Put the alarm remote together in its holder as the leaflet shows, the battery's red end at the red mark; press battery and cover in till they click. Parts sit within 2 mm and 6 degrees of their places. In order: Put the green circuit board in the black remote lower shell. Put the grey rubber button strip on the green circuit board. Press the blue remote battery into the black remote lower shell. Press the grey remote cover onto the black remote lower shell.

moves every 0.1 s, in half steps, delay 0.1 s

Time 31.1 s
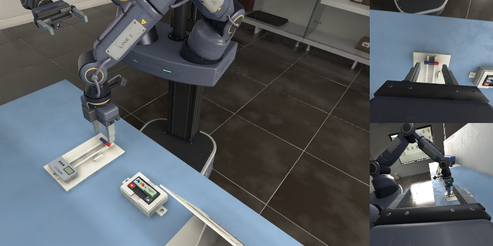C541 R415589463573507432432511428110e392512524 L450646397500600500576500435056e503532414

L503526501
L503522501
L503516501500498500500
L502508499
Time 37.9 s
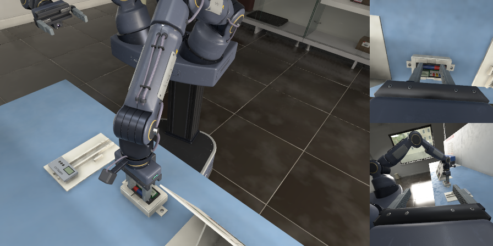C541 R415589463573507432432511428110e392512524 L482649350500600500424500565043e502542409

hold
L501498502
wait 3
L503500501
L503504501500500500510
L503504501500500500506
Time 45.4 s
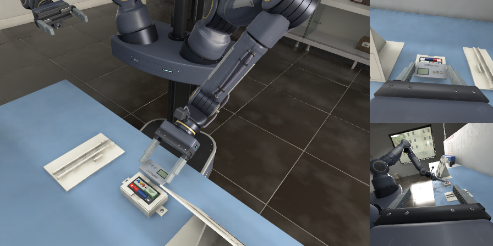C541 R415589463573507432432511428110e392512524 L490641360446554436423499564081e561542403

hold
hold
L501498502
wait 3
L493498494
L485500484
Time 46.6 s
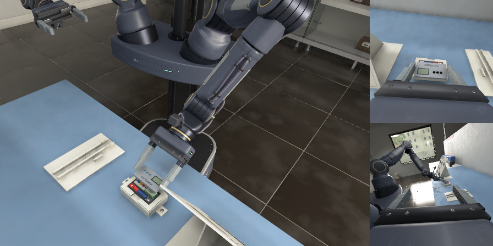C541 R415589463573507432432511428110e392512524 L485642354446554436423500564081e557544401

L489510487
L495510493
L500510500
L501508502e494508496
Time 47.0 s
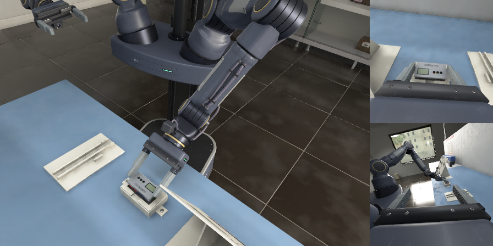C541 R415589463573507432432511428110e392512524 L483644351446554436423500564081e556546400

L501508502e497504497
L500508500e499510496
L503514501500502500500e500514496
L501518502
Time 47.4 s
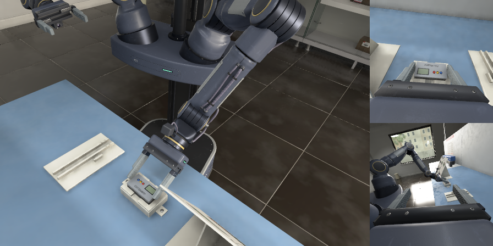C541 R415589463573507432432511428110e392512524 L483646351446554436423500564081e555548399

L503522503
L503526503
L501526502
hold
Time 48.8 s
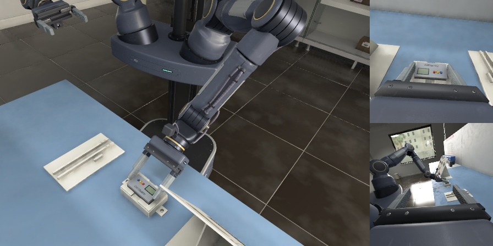C541 R415589463573507432432511428110e392512524 L483646351444552435424500565081e556549399

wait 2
L501502502
L501504502500500500511
hold
L503500501
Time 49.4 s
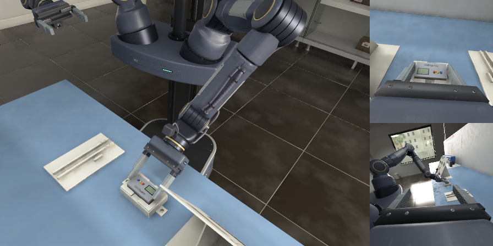C541 R415589463573507432432511428110e392512524 L483647351444552435424500565081e556550399

hold
hold
hold
L501496502
L501484502
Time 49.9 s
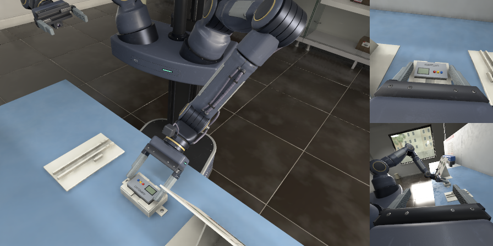C541 R415589463573507432432511428110e392512524 L483647351444552435424500565092e556550399

L504468505
L512452515
L521444526e515444526
L529444536e519440531
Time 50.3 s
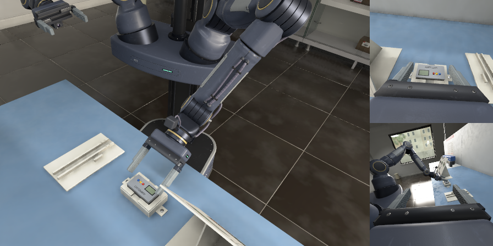C541 R415589463573507432432511428110e392512524 L485638354444552435424500565092e559541402

L532452537
L526464528
L519474521
L511486513
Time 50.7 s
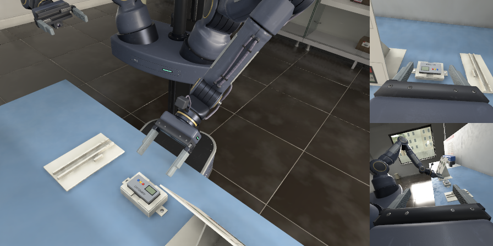C541 R415589463573507432432511428110e392512524 L490631360445552435424500565092e562534407

L507492508
hold
hold
hold
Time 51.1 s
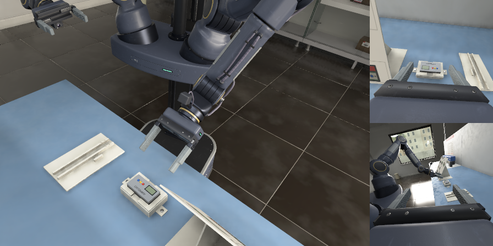C541 R415589463573507432432511428110e392512524 L491629361444552435424500565092e564532409

hold
hold
hold
hold
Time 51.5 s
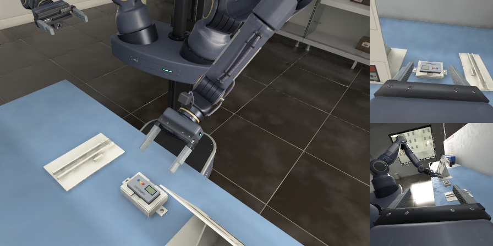C541 R415589463573507432432511428110e392512524 L491629361444552435424500565092e564532409

hold
hold
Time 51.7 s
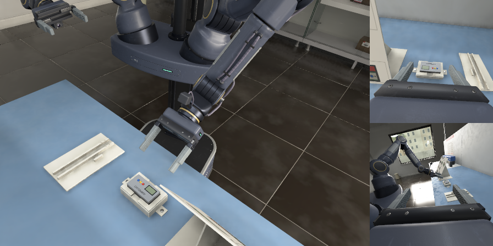C541 R415589463573507432432511428110e392512524 L491629361444552435424500565092e564532409

hold
hold
L501498502
done
